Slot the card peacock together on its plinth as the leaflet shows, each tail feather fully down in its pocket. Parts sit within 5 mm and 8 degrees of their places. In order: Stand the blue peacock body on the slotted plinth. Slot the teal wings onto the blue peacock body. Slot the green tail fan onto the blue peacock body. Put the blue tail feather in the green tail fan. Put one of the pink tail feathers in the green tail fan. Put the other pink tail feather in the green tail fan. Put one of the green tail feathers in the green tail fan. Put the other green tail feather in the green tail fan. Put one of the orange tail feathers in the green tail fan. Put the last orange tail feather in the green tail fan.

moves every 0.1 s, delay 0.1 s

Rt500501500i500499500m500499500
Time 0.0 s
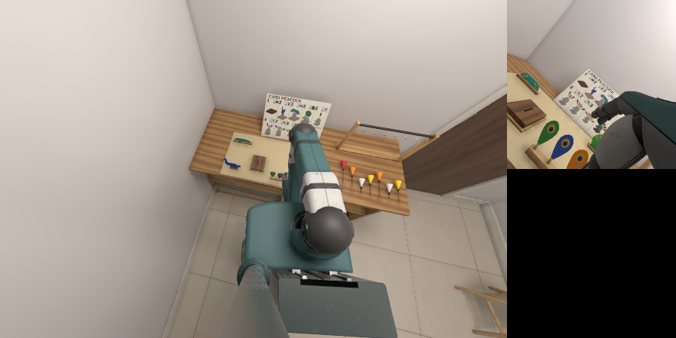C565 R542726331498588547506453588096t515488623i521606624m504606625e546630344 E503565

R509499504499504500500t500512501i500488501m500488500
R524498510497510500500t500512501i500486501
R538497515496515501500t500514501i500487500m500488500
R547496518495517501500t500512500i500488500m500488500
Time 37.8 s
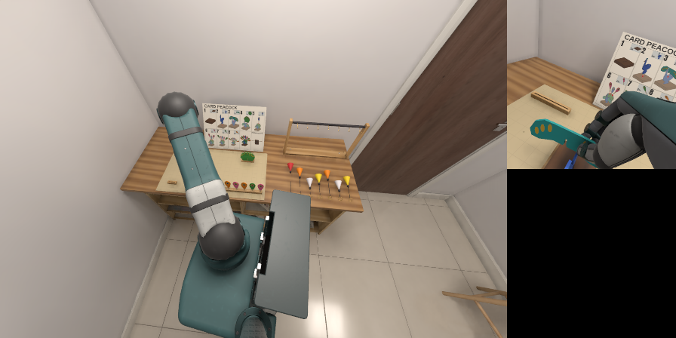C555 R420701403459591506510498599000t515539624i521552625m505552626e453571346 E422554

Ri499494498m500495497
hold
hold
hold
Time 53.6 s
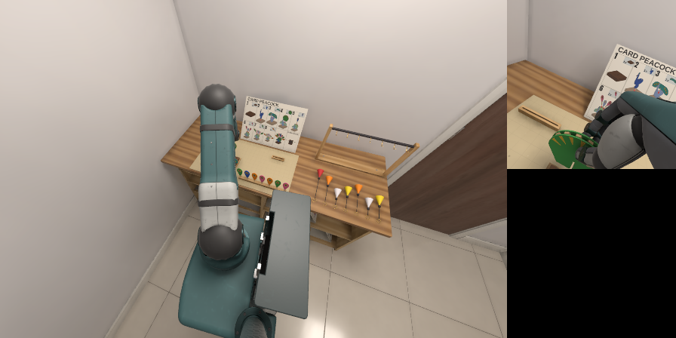C555 R467688436468593515540499592004t515534624i522553625m504553625e477568351 E422554

hold
hold
R500501495
R500503492501500500500
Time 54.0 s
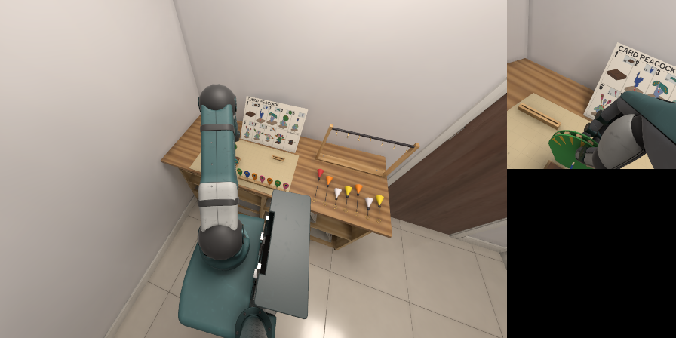C555 R467689436468594515540499592004t515534624i522553625m504553625e478568351 E422554

R500505493
R500507498
R499511500
R499514500
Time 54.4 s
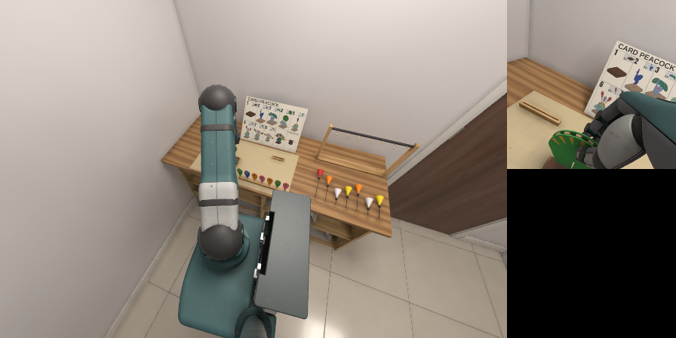C555 R467691433468593515540499592004t515534624i522553625m504553625e478568351 E422554

R500515500
R501515500
R500509500
hold
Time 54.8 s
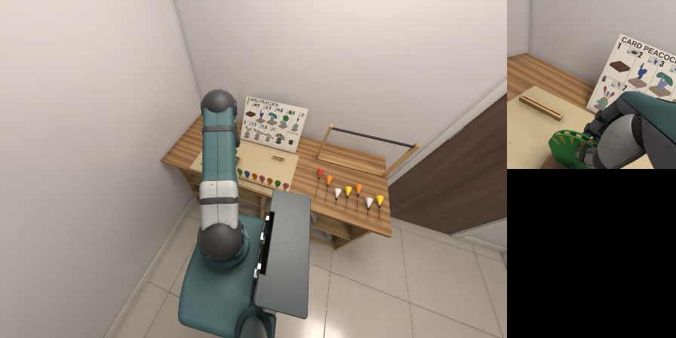C555 R467697433468593515540499592004t515534624i522553625m504553625e477573354 E422554

hold
hold
R501500500
hold
R501504500
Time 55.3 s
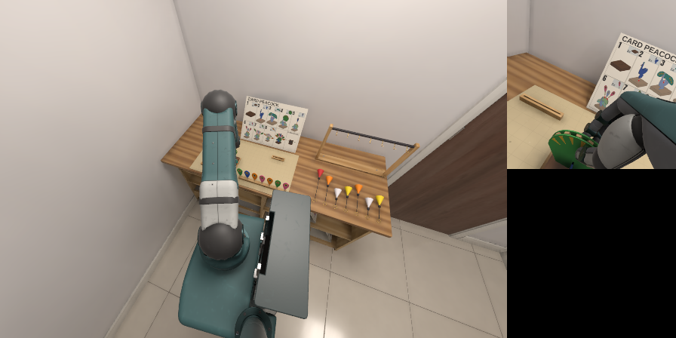C555 R467698433468593515540499592004t515534624i522553625m504553625e477574354 E422554

R500508500
R500510501499501500500
R500509501
R501509500
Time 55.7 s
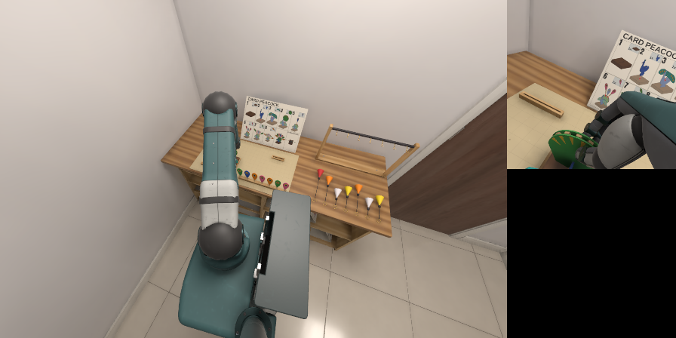C555 R467700434467593515540499592004t515534624i522553625m504553625e477576355 E422554

R501509500
R501506500500500500500
R500502500
hold
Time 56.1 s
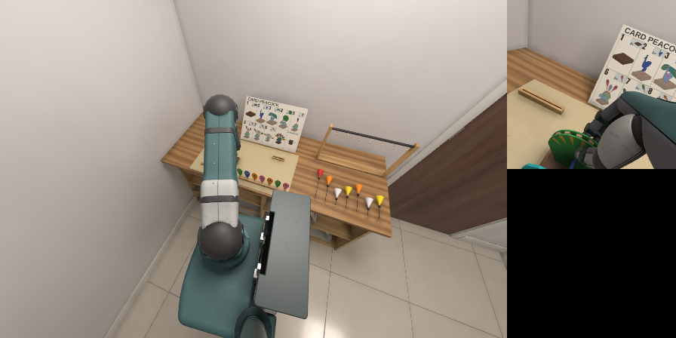C555 R468704434467593515540500592004t515534624i522553625m504553624e478578357 E422554

hold
Rt501509498i499494498m500497499
Rt500503499i500498499m500499499
Rt500499500i500501500m500501500
Rt500497500i500503500m500503500
Rt500495500i500505500m500505500
Rt500489500i500515500m500514500
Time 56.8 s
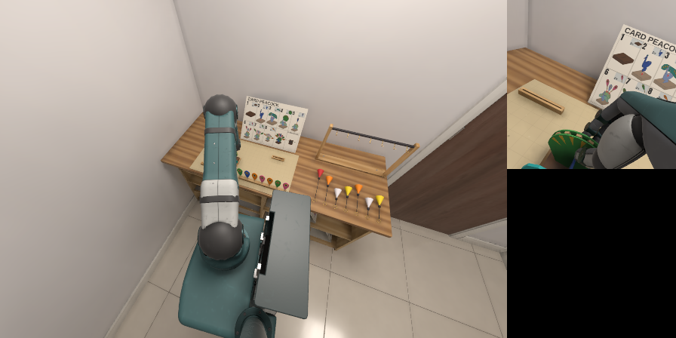C555 R468704434467593515540500592008t515532624i522554625m504555625e477578357 E422554

Rt500494500i500513500m500512500
Rt500498500
Ri499502500
Rm500500501
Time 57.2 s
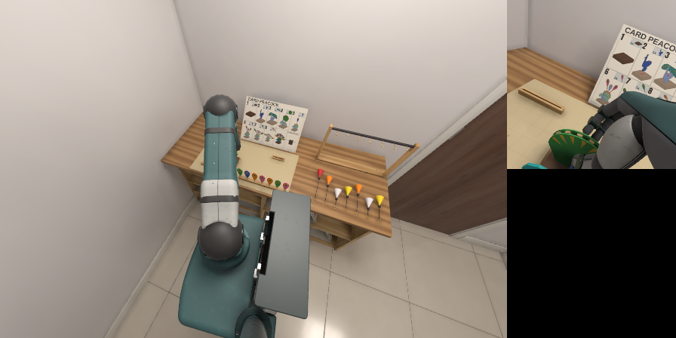C555 R468704434467593515540500592028t515524624i522568625m504568625e477578357 E422554

R500497500m500500501
R503485499
R506472496500501500500
R513468485500500498500
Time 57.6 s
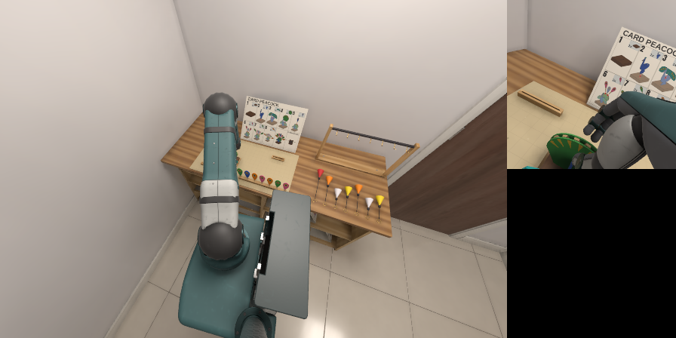C555 R468700433468593515540500591028t515525624i521568625m504568626e478576355 E422554

R520472474499499496500
R524485465498499495500
R525497460497498494500
R524507458497498494500
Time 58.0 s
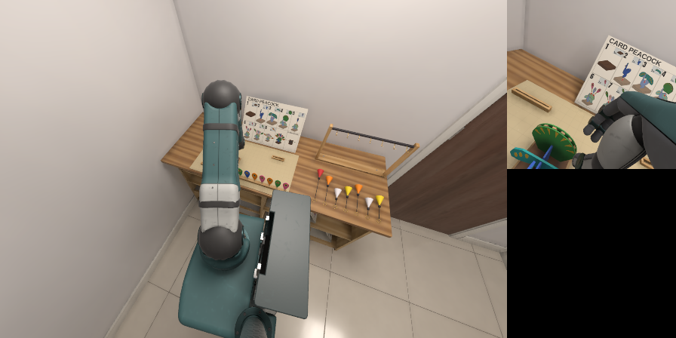C555 R477691422473595513540498592028t515525624i521568625m504568626e481564348 E422554

R524511458498499494500
R524513457498499494500
R523513458497499495500
R521512462497500495500
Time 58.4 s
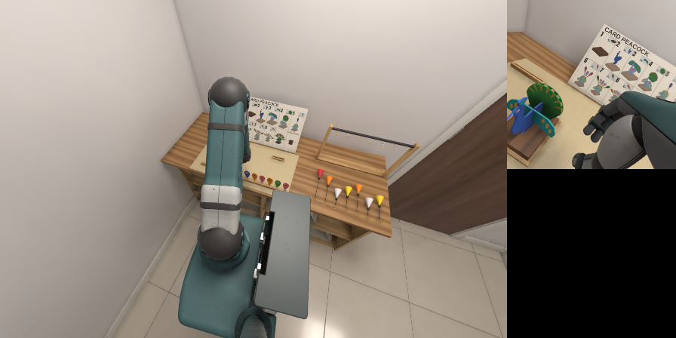C555 R487695403481598510537498593028t515525624i521568625m504568626e486561345 E422554

R518510468497500496500
R511506481
R505502493
hold
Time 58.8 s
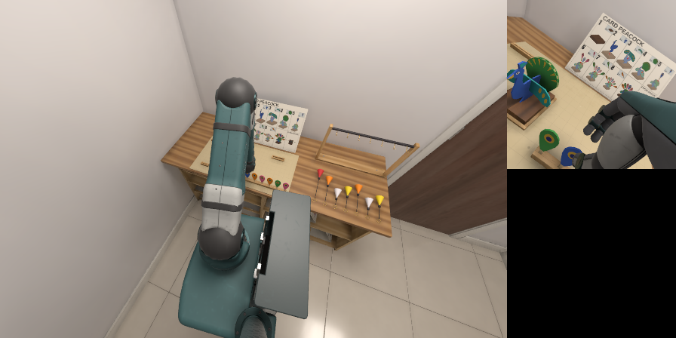C555 R493698392485599507537499593028t515525624i521568625m504568626e491561345 E422554

hold
R500511501500499499500t500504501i500497501m500494500
R498521501501499499500
R497526501501499499500t500504500i500496500m500494499
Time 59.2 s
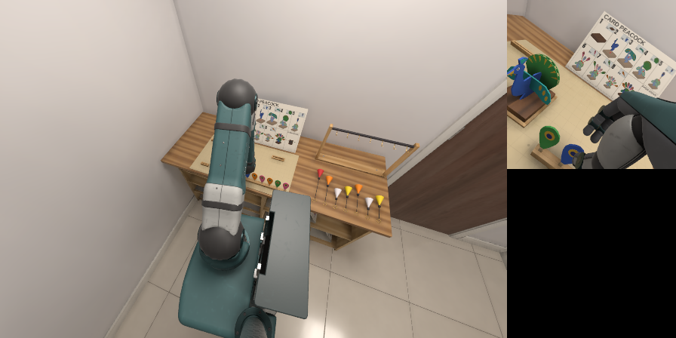C555 R493701392485599507536499593024t515527625i521567626m504565626e491562346 E422554

R498524501t500506500i500493500m500494500
R499515500t500506500m500495500
R499506500500500500500t500505500i500494500m500495500
Rt500505500i500493500m500494500
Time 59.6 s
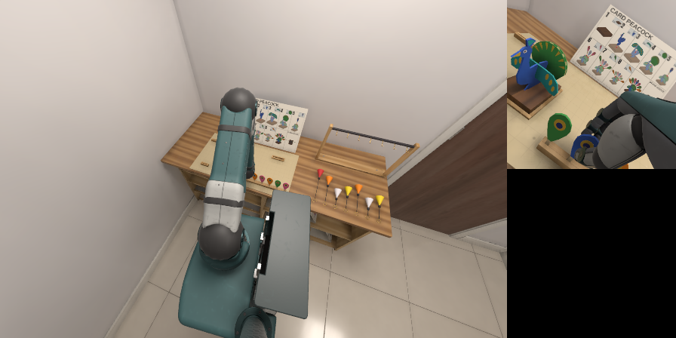C555 R492709392486599507536498593011t515533625i521560626m504558626e491571352 E422554

Rt500506500i500493500m500495500
Rt500506500i500493500m500494500
Rt500506499
Rt500504498i500496498m500499499
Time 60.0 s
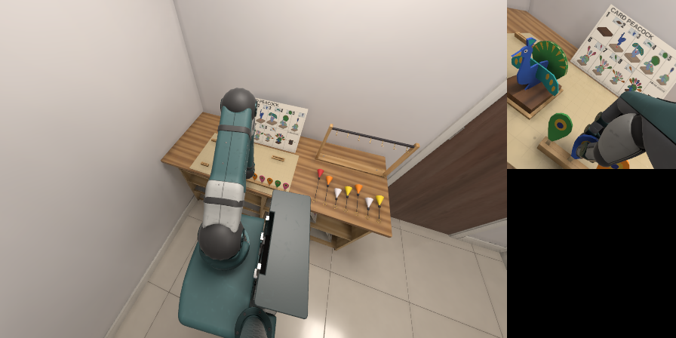C555 R492710393486599507536498593000t515538625i521553626m504553626e491571352 E422554

Rt501509496i500493497m501498498
Rt501514495i499491496m501496497
Rt501514495
hold
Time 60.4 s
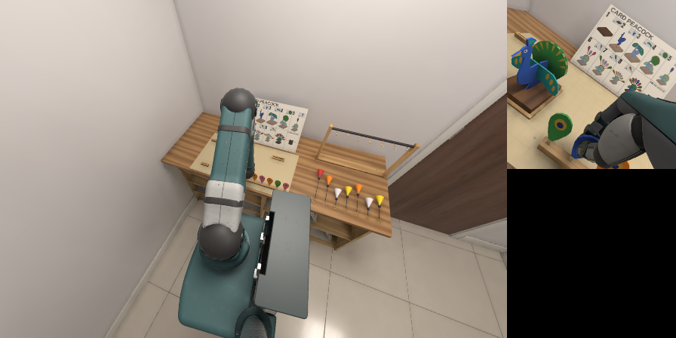C555 R492710392486599507536498593000t515539624i521552625m505552625e491571352 E422554

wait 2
R500498500
R500490500
R500481501
R501475511
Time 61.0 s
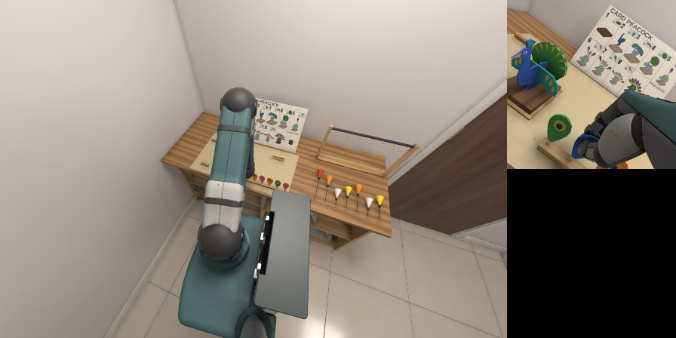C555 R492708392486599507536498593000t515539624i521552625m505552625e491569351 E422554

R502473523500499500500
R500473532
R494474533501498500500
R480475522501495500500
